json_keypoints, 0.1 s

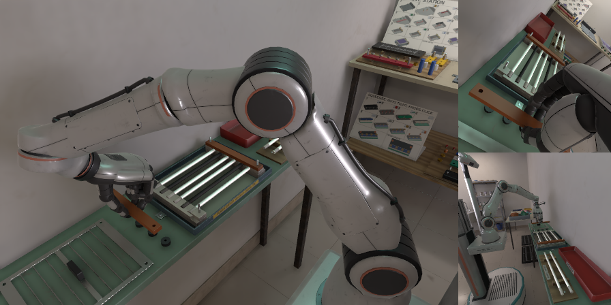R 591 148 968, 0 -2 -100, -4 -100 2, 18, tips 21 44 176, 33 84 178, 9 84 178, -15 61 79, -32 60 72. Base. Camera 2 470 1570, 53 -62 -58, -77 -64 -2
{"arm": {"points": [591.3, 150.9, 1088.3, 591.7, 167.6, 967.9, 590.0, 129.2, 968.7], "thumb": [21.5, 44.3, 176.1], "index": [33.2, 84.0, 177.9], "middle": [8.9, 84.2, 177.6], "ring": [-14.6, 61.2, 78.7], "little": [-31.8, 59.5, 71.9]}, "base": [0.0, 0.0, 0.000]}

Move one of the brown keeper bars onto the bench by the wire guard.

{"arm": {"points": [593.0, 183.0, 1059.2, 593.3, 193.2, 939.0, 592.3, 169.6, 939.4], "thumb": [23.4, 64.9, 170.1], "index": [31.4, 73.2, 174.1], "middle": [8.3, 74.3, 173.5], "ring": [-14.8, 61.6, 78.3], "little": [-30.8, 59.5, 72.6]}, "base": [0.0, -0.1, 0.000]}
